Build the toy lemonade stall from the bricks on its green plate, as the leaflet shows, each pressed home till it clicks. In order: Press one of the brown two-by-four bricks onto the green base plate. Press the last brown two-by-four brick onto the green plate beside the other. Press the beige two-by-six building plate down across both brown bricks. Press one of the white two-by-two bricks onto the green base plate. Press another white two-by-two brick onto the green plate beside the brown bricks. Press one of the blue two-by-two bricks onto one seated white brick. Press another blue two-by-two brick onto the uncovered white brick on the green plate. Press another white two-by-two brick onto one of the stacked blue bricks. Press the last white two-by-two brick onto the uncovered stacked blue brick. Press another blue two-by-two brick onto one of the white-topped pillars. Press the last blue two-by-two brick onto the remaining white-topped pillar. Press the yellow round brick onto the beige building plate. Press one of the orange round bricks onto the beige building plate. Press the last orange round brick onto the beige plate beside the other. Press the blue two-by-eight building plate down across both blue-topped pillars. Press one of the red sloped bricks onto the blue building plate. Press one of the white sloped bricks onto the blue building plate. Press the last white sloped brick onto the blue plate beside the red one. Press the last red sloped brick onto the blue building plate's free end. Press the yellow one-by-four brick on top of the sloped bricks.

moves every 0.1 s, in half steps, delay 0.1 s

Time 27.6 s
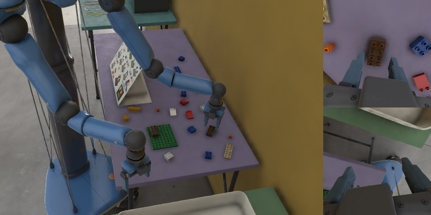C540 R487765454500600500425500434094e419713495 L578790561500600500409500540050e502716581

L503526496
L500524500
L498518501
L500510500
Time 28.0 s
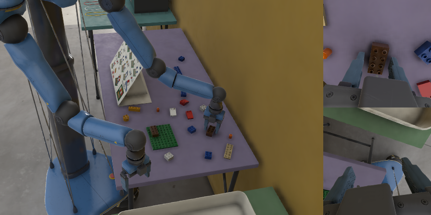C540 R487765454500600500425500434094e419713495 L578796560499600500408500540050e504714580

L500504500
hold
hold
L500498500500500500460
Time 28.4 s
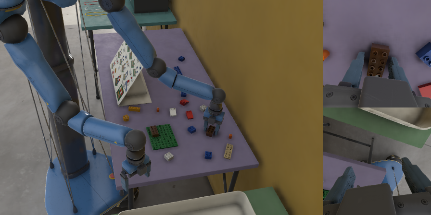C540 R487765454500600500425500434094e419713495 L578797560500600500408500540050e504714580

L500498500500500500460
L500500500500500500460
L500500500
L500498500500500500461
hold
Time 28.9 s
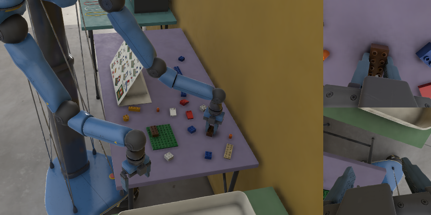C540 R487765454500600500425500434094e419713495 L578796560500600500408500540031e504714580

hold
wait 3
L498478501
L496456500
L485452497500496500500
